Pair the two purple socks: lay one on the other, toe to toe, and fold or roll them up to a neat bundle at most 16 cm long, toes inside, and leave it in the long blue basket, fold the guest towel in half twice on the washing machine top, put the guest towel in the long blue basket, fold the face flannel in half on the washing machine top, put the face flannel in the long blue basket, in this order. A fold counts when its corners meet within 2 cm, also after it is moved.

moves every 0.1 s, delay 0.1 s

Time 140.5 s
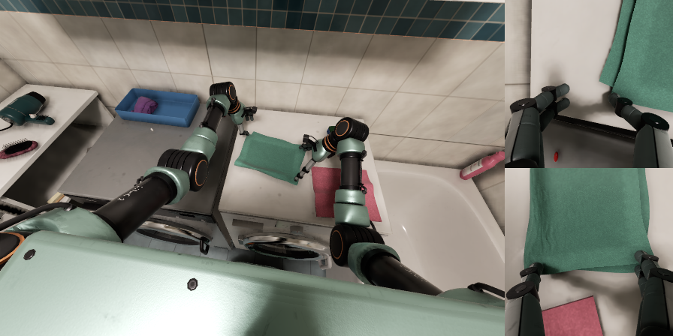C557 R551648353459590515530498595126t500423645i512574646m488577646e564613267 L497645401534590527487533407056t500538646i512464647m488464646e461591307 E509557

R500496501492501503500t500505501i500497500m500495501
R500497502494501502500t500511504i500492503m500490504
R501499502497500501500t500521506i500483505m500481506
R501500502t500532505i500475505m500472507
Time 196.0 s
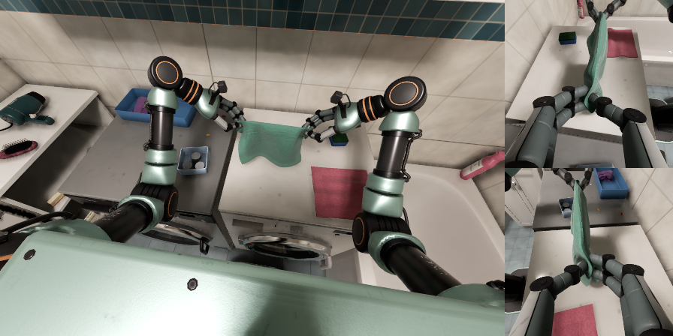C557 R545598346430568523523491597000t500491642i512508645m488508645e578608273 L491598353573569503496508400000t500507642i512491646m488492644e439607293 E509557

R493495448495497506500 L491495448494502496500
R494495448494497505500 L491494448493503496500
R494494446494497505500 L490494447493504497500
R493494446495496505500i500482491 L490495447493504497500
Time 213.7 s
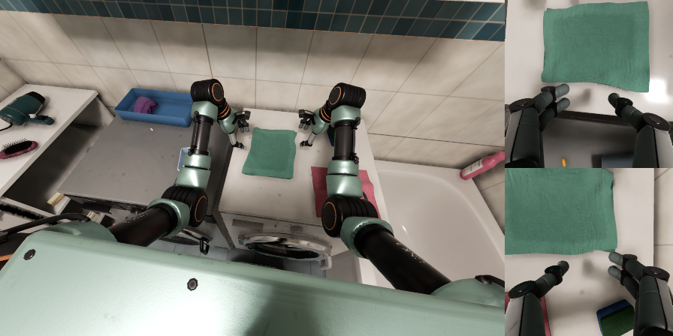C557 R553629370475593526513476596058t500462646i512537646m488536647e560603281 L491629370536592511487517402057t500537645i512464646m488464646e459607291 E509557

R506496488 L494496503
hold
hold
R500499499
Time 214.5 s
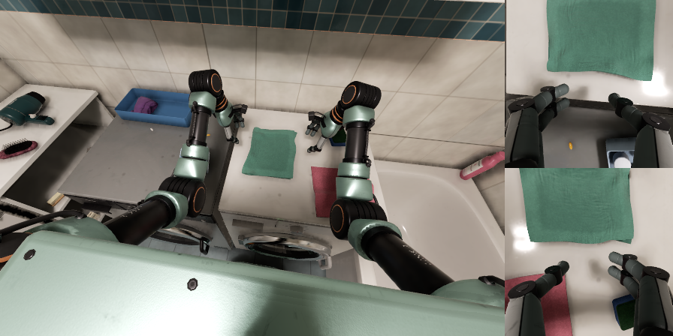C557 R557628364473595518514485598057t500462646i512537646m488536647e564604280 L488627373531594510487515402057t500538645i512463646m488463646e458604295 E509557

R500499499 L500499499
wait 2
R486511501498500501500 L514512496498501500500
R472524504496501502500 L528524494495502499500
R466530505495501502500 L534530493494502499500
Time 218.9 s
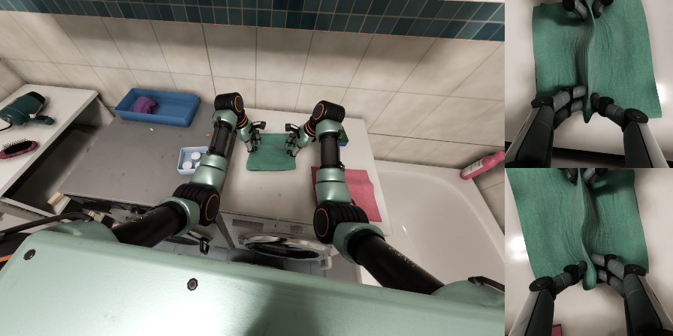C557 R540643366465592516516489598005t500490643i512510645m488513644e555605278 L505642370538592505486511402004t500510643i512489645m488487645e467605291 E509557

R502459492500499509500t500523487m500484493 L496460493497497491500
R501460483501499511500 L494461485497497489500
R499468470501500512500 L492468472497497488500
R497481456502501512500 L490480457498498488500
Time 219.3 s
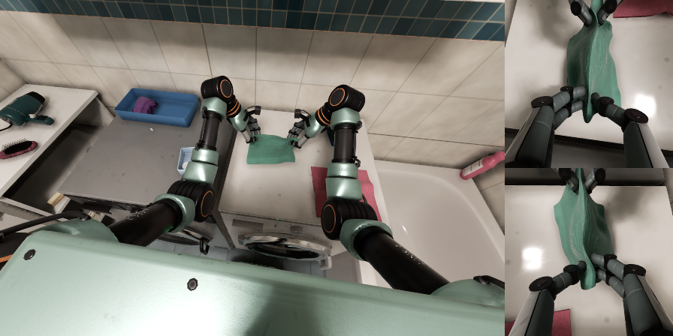C557 R540626363453587516516490598005t500490643i512510646m488512644e559604279 L505626367550586504492509401004t500510643i512489645m488487645e463605292 E509557

R495490446502502512500 L489489447499499488500t500478488
R495495443502502512500 L489495445499499489500i500520491
R494496443500501511500 L489497445497499490500
R494497444499500509500 L490497446496500491500
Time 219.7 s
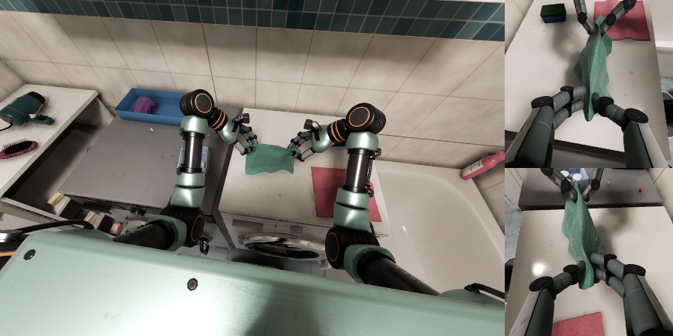C557 R537621344439576521521490597004t500490643i512510646m488512644e562616263 L502620348564577504496509400004t500510643i512489646m488487645e456616277 E509557

R494498444498500507500 L490497446496501493500t500477487i500520490m500517492
R494497444497500506500 L490497445496502494500
R494497443496499506500 L490497444495502495500
R494498443495499505500 L490498445495502496500m500517493
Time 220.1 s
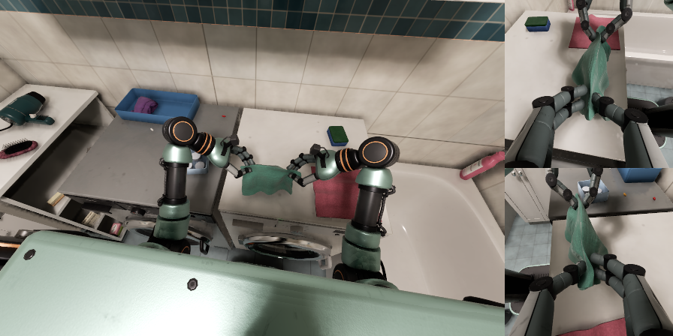C557 R534619321431570520523494597004t500490643i512510646m488512644e565623244 L499619326572570501497504400004t500510644i512490646m488487645e447623260 E509557

R494501446494499504500i500480490 L490501448494502498500
R494504448493499503500 L491504449493502499500
R494507451492499503500 L492507452492502500500
R495510452491498502500 L492510453490502501500
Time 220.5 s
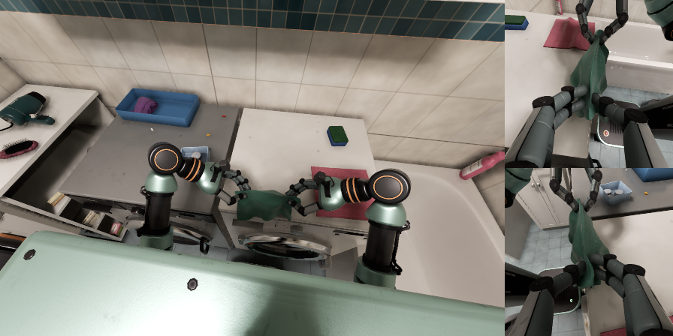C557 R531620299427567515523503597004t500490644i512510646m488512644e568625225 L496620304574567494495497400004t500510644i512490646m488488645e439625243 E509557

R496515458491498501500 L493515459491501501500
R496522467492498500500 L494522467492501502500
R498527482494498499500i500480490 L496528482495502503500i500520490
R501530499497498498500 L499530499498502503500
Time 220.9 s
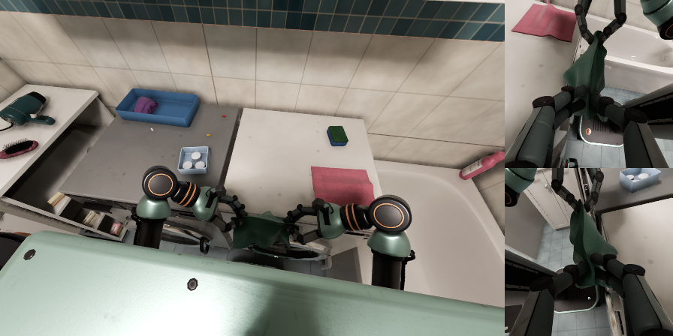C557 R529627283426567506521515597004t500490644i512510646m488512644e567623208 L493627288573566485494485401004t500510644i512490646m488488644e436623227 E509557

R504527516499498497500 L501526517500501503500
R506520529500499497500 L503519531501501503500t500476486
R506513537501499497500 L504513538502501503500
R507511540501499497500 L504511540
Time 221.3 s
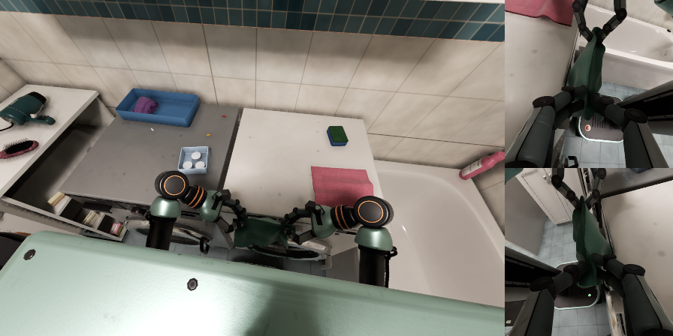C557 R529638287428569503519517597004t500490644i512510646m488512644e562623212 L494638292570569483492483402004t500510644i512490646m488488645e442623229 E509557

R507509538501499497500 L504509538502501502500
R506508536 L504508537501501502500
R506507535500499498500 L504507536500501503500
R507506535499499498500 L504505535
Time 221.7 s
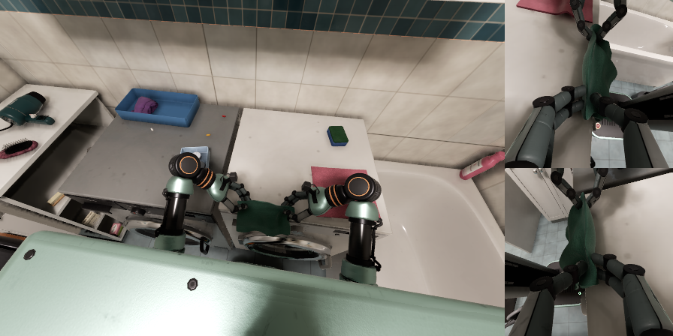C557 R532642304430571502519515597004t500490644i512510646m488512644e561625228 L496642309568571483491484402004t500510644i512490646m488488645e446625244 E509557

R507504535498499498500 L504504535499500502500
R506504533497499498500 L503504534498500502500
R506504533497499498500 L504504534498501503500
R506504533497499498500 L504504534498502503500
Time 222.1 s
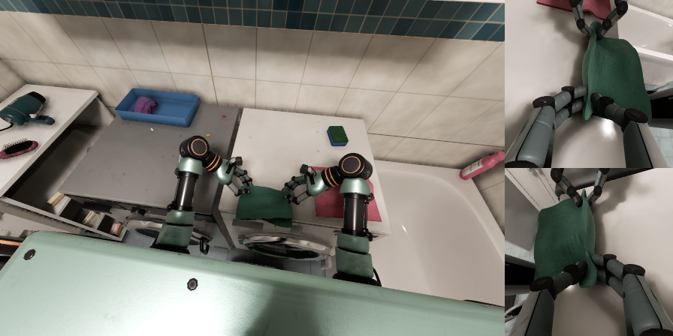C557 R534645319431573499517518597004t500490644i512510646m488512644e562623243 L498645324566573480491482402004t500510644i512490646m488488645e449623259 E509557

R505503526498499498500 L503503527498501502500
R503501513 L500502513
R502500503
hold
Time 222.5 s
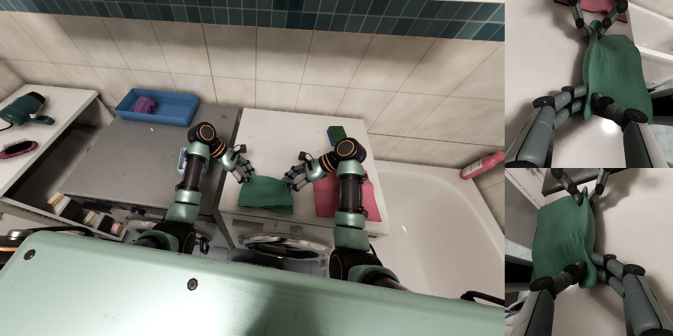C557 R535646329433574495516521596004t500490644i512510646m488512644e563620254 L500646334564573477490478403004t500510644i512490646m488488645e451620270 E509557

hold
hold
R503488510503500500500 L500488510503500500500
R504475520506500500500 L501475520506500499500
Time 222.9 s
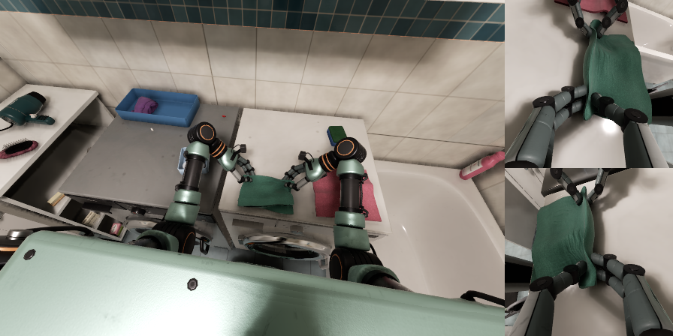C557 R535646329433574496516521596004t500490644i512510646m488512644e564620255 L500646334564573477490479403004t500510644i512490646m488488645e451620271 E509557

R505468525508500499500 L502468526508500498500
R505468526508500499500 L503468527508500499500
R505470528508500497500 L503470528508500501500
R506473531507500494500 L503472531509500503500
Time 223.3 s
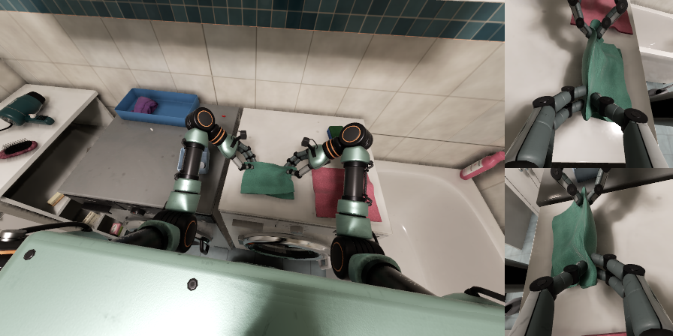C557 R536635339433574503517511598004t500490643i512510646m488512644e565616262 L501635344565574485490488401004t500510644i512490646m488488645e452616278 E509557

R506477533506500491500 L504477533508500506500
R506480535505500489500m500484493 L505480535508499509500
R505482536503500487500t500523487 L505482537507500512500
R505483536502499485500 L505484537507501514500m500518492
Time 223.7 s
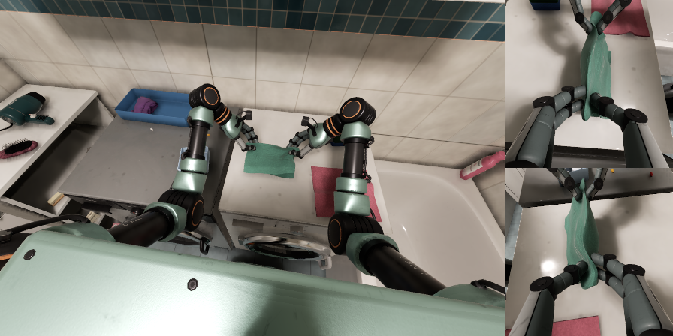C557 R538626354442581510517501598003t500490643i512510646m488512644e563608275 L503626358559581493491499400004t500510644i512490646m488487645e457609289 E509557

R505483537501499483500 L505483537506501515500
R505484534500499484500 L505484534505501515500
R504489521500499489500 L502489521503501510500
L500494507502500505500
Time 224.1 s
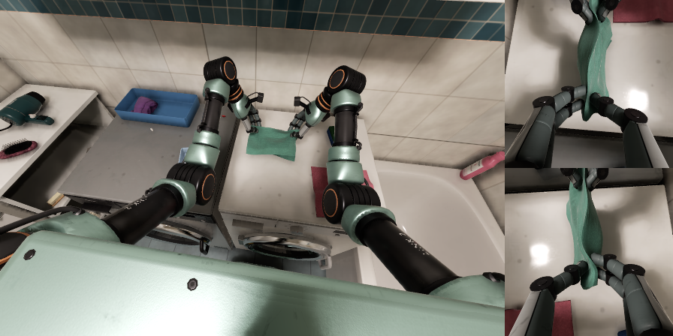C557 R540620369460591509516497599003t500491643i512510646m488512645e558594289 L505620374541591499489504401004t500510644i512490646m488487645e466595301 E509557

hold
hold
hold
hold
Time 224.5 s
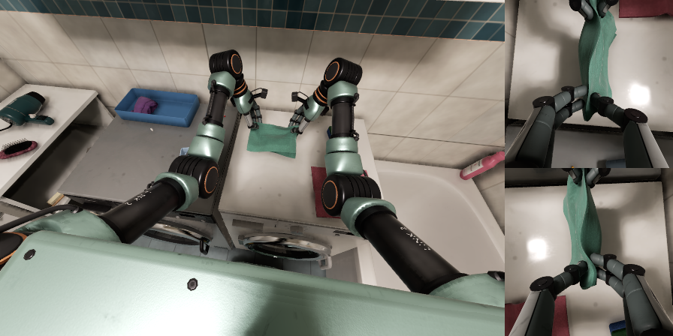C557 R540619371464593509515496599003t500491643i512510646m488512645e557592291 L506619376538593500488505401004t500510644i512490646m488487645e467593303 E509557

hold
hold
hold
hold
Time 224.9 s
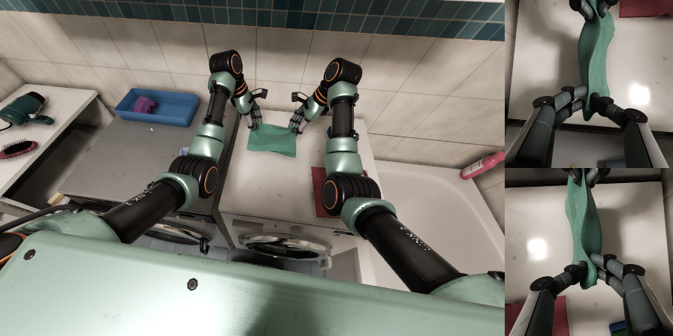C557 R540619371464593509515496599003t500491643i512510646m488512645e557592290 L506619376538593500488505401004t500510644i512490646m488487645e467592303 E509557

hold
hold
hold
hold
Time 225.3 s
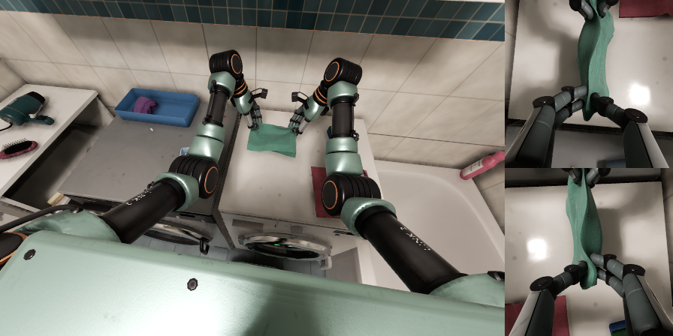C557 R540619371464593510515496599003t500491643i512510646m488512645e557592290 L506619376538593500488505401004t500510644i512490646m488487645e467593303 E509557

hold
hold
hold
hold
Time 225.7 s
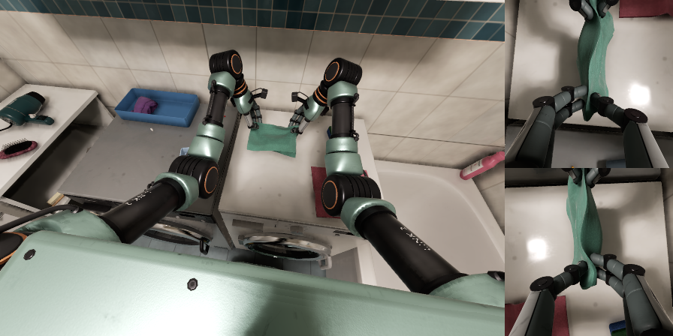C557 R540619371464593510515496599003t500491643i512510646m488512645e557592290 L506619376538593500488505401004t500510644i512490646m488487645e467593303 E509557

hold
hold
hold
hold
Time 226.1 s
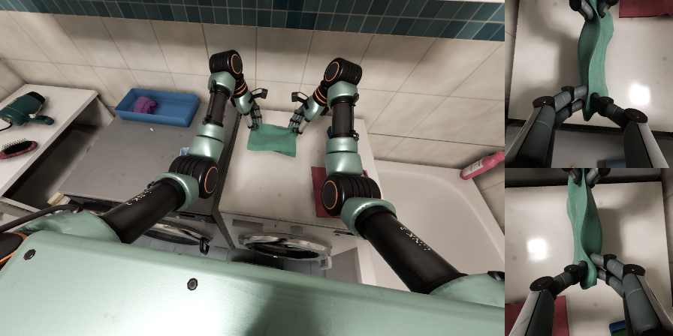C557 R540619371464593510515496599003t500491643i512510646m488512645e557592290 L506619376538593500488505401004t500510644i512490646m488487645e467593303 E509557

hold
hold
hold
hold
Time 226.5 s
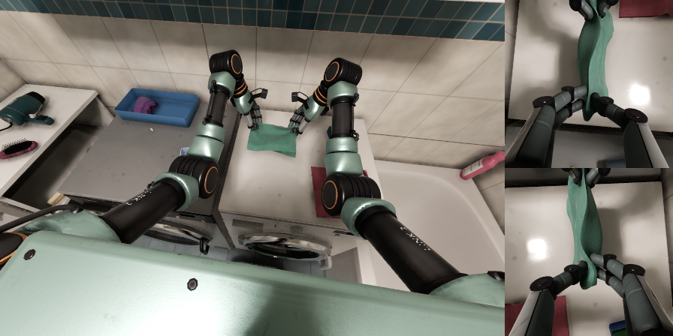C557 R540619371464593510515496599003t500491643i512510646m488512645e557592290 L506619376538593500488505401004t500510644i512490646m488487645e467593303 E509557

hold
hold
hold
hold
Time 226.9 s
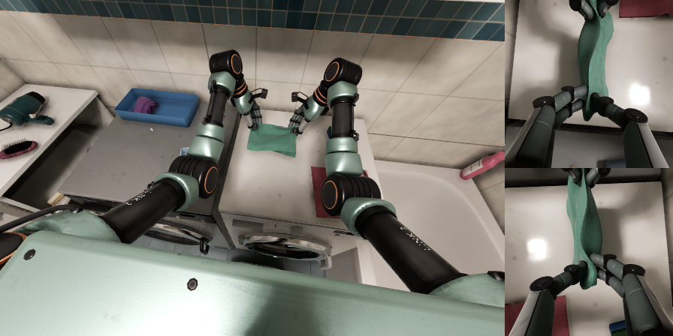C557 R540619371464593510515496599003t500491643i512510646m488512645e557592290 L506619376538593500488505401004t500510644i512490646m488487645e467593303 E509557

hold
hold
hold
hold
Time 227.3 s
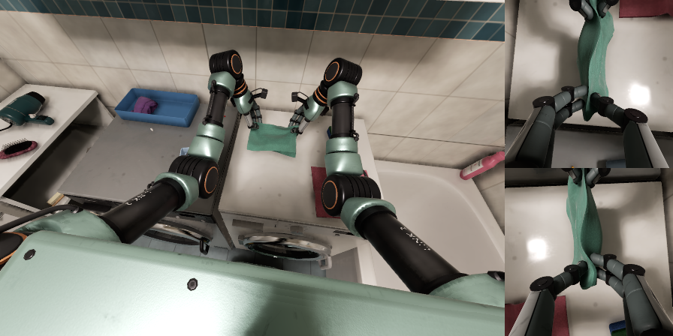C557 R540619371464593510515496599003t500491643i512510646m488512645e557592290 L506619376538593500488505401004t500510644i512490646m488487645e467593303 E509557

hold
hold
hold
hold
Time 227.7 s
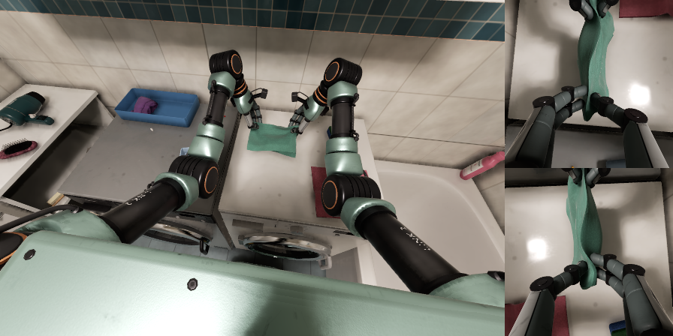C557 R540619371464593510515496599003t500491643i512510646m488512645e557592290 L506619376538593500488505401004t500510644i512490646m488487645e467593303 E509557

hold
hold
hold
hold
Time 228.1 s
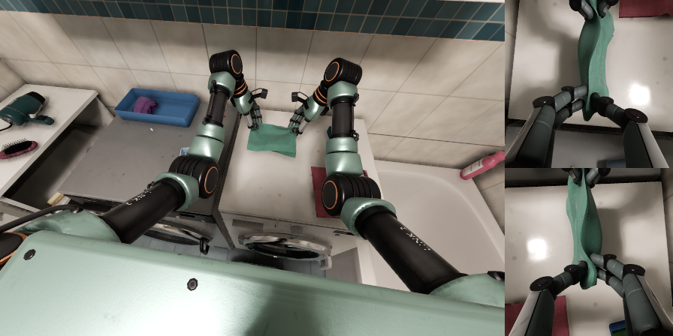C557 R540619371464593510515496599003t500491643i512510646m488512645e557592290 L506619376538593500488505401004t500510644i512490646m488487645e467593303 E509557

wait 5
R502498499501500499500 L497499499501500500500
R502499498507500499500 L497500498505501500500
R502499496512499498500 L497501497510501500500
R502499495515499498500i500479490 L497501496513501499500
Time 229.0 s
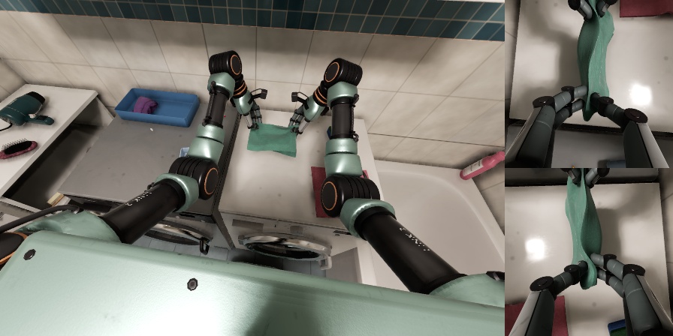C557 R540619371464592513515492598003t500491643i512510646m488513645e557594289 L506619376538592502488507401004t500509644i512490646m488487645e467594301 E509557

R502499495516499498500 L497501495513501498500
R502499495515498499500 L497501496512501498500
R502500496514497500500 L497503497511501498500
R502504497511497501500 L497506497506501499500
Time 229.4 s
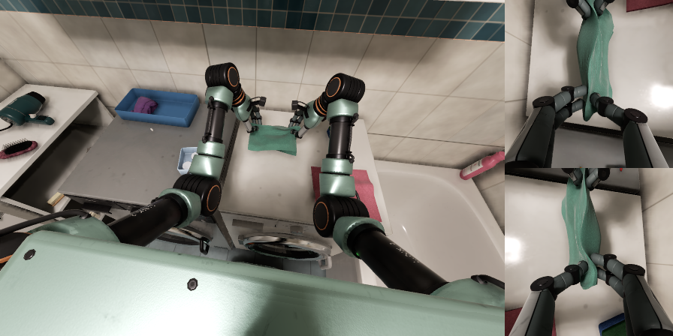C557 R540619370465588532513471595003t500491643i512510646m488513645e553603281 L506620375541590518487525404003t500509643i512490646m488487646e468602294 E509557

R502508497508497502500m500483492 L498508497
R503509497507498502500 L498509498499500501500
R502509497506498502500 L498510498497500501500
R502507497505499501500 L497507499492499503500
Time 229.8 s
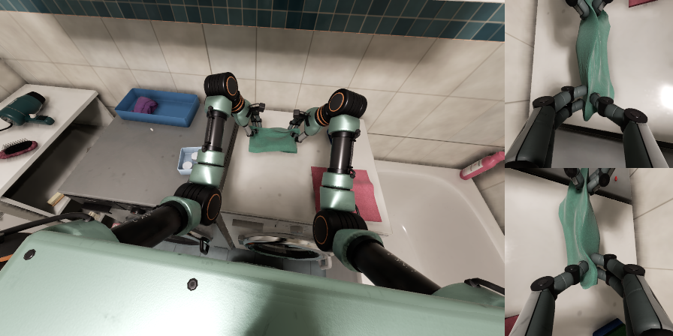C557 R540622370461582542511459591003t500492643i512511646m488513645e554608274 L506623374542588521487529405003t500509643i512490646m488487646e468605290 E509557

R502504497504499500500 L497503500487499505500
R502504497504499500500 L498502500484499506500
R502503498504499500500 L498502500483500505500
R502503497504499501500 L498502500482500504500
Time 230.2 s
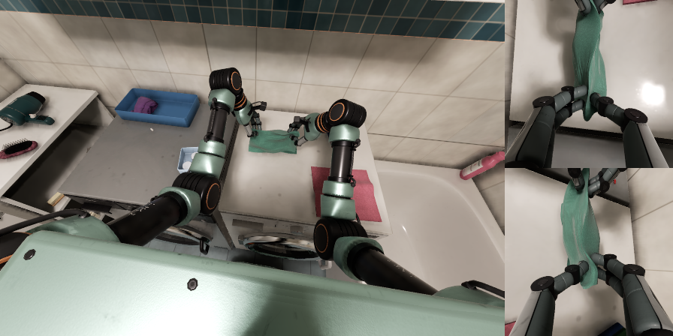C557 R540625369459579546510454588003t500492643i512511647m488513645e555611270 L506626374537593506486512402003t500509643i512490646m488487646e468599297 E509557

R502503497504499501500 L497501500482500504500
R502503497503499500500 L497502499483500504500
R501503497503499500500 L497502499484500504500
L497500499489499503500
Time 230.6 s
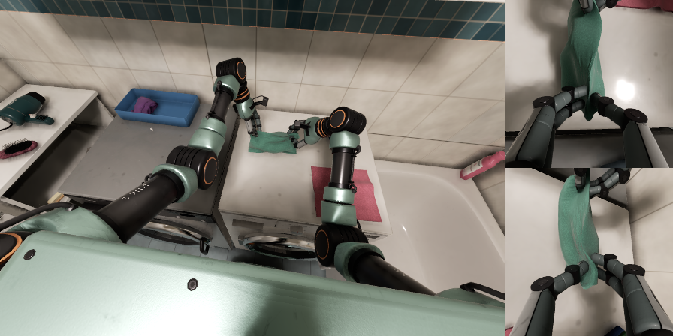C557 R540627369458576549510450586003t500492643i512511647m488513645e555613267 L506628374532593482486486402003t500510644i512491645m488488645e467586308 E509557

hold
R502498498
R502498498501500499500
hold
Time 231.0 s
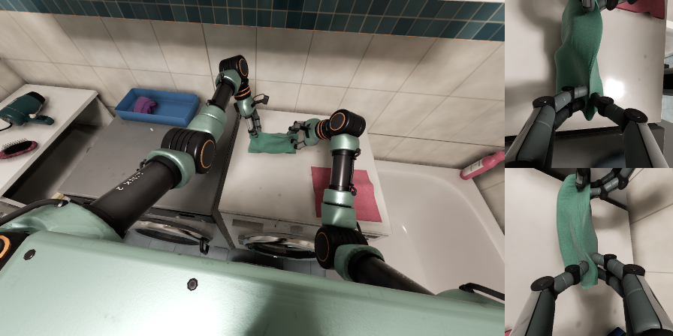C557 R540628368457575550509449585003t500492643i512511647m488513645e555614266 L505628373531591473487476404003t500510644i512491645m488488645e467579312 E509557

hold
R502497497499500500500 L497497497503500498500
R501493495496500500500 L497494495507499495500
R501489493494500500500 L496492492510498493500
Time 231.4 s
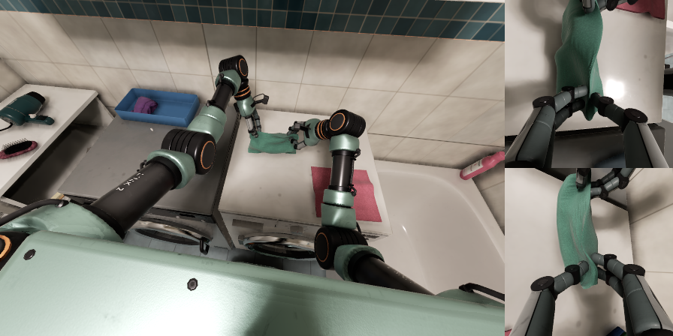C557 R540628368457575550510449586003t500492643i512511647m488513645e555614266 L505628373532591474487478403003t500510644i512491645m488488645e466581311 E509557

R500486492492501501500 L495490490512498492500
R500485490490501501500 L495489487513498491500
R500485486488501502500 L495488485514499491500
R500486483487501502500 L495489482513500492500
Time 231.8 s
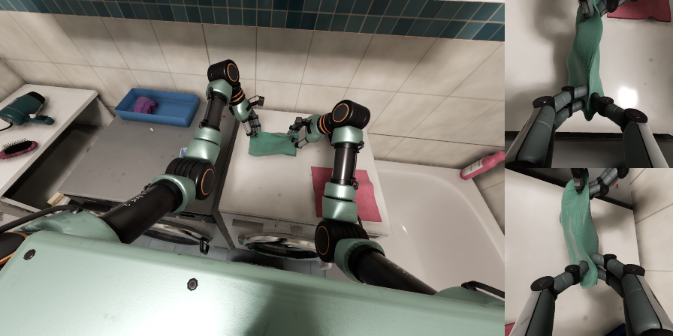C557 R540623365456580541511460591003t500492643i512510646m488513645e555611270 L505624370543590491488496401003t500510644i512490646m488488645e464596301 E509557

R500491482488500502500t500522487 L494494480511500494500
R499498482490500502500 L495500480508501495500
R500505489492500500500 L497507488504501499500
R501510498495501497500 L498512499500501504500
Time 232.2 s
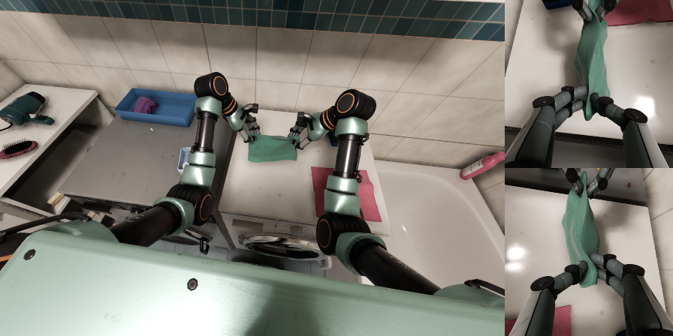C557 R539620358454584528513476596003t500491643i512510646m488513645e556609273 L504622363552585505488513402003t500509643i512490646m488487645e462607290 E509557

R502510509497501494500 L500511511497500508500
R504507517498501493500 L502507519495500509500
R505502522499501493500 L503503524494500509500
R505499523499502493500 L502501525494500509500
